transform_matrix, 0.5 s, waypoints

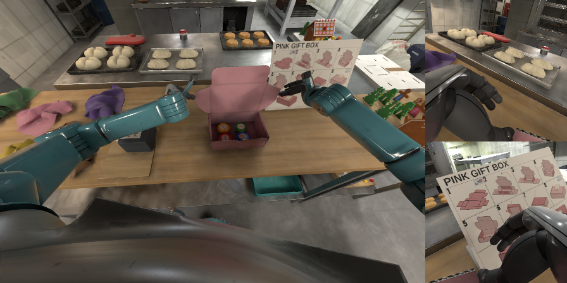R 675 -179 169, 47 63 -62, 80 -59 0, 41, tips 14 21 124, 21 76 125, 4 76 125. L 575 205 169, 73 -30 -62, -38 -92 0, 40, tips 14 -21 124, 21 -76 125, 4 -76 125. Base. Camera 123 14 543, 54 11 -83, 19 -98 0
right matrix: 0.366 0.804 0.468 0.675 0.495 -0.594 0.634 -0.179 0.788 0.000 -0.616 0.169; gripper: 0.041; thumb: 0.014 0.021 0.124; index: 0.021 0.076 0.125; middle: 0.004 0.076 0.125
left matrix: 0.569 -0.383 0.727 0.575 -0.236 -0.924 -0.302 0.205 0.788 0.001 -0.616 0.169; gripper: 0.040; thumb: 0.014 -0.021 0.124; index: 0.021 -0.076 0.125; middle: 0.004 -0.076 0.125
base: 0.000 0.000 0.000

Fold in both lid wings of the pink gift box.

right matrix: 0.365 0.806 0.467 0.642 0.495 -0.592 0.636 -0.174 0.789 -0.001 -0.615 0.168; gripper: 0.047; thumb: 0.016 0.014 0.125
left matrix: 0.569 -0.385 0.727 0.546 -0.236 -0.923 -0.305 0.183 0.788 0.002 -0.616 0.169; gripper: 0.048; thumb: 0.016 -0.013 0.125; index: 0.021 -0.076 0.126
